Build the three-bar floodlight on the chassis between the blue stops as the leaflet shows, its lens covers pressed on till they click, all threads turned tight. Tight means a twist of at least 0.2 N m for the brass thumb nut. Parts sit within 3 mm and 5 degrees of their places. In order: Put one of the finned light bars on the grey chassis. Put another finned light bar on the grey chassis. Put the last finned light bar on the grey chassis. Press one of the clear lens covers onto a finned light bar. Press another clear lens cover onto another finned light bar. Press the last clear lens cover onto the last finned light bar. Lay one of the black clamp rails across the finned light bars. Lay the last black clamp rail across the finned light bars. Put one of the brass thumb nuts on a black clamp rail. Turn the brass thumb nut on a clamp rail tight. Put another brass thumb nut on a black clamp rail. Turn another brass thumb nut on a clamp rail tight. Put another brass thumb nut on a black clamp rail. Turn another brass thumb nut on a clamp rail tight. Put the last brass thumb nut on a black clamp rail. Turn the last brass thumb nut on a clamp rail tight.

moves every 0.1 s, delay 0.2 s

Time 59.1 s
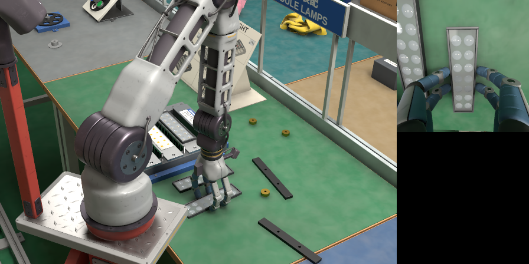C534 R507777581500600500559500419049t519469647i518533646m482533647r482468647e506621579

Ri500495500
Rt499511497i500484496m500484496r500516496
Rt499523493i500469490m500468489r500531489
Rt500531488i500457481m500457480r500542481
Rm500458482
Rt500528489i500460483m500459483r500539483
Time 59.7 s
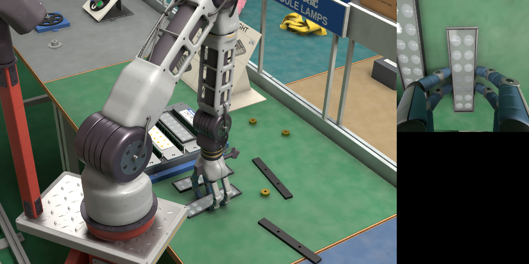C534 R507778581500600500559500419044t518471646i518531646m482531646r482471646e506621579

Rt500527490i500461484m500461484r500538484
Rt500526490i500462485m500462485r500537485
hold
Rt500525491i500463486m500463486r500536486
R499498500
R499490501
R498479503500498500500
R496468508500494500500
R490463516500487500500
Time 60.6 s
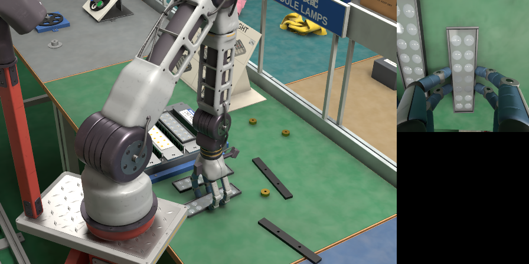C534 R507775581500600500559500419043t519471646i518531646m482530646r482471646e504617577

R484463525500479500500
R479469533500472500500
R476477538500469500500
R474485540500467500500
R474491540500467501500
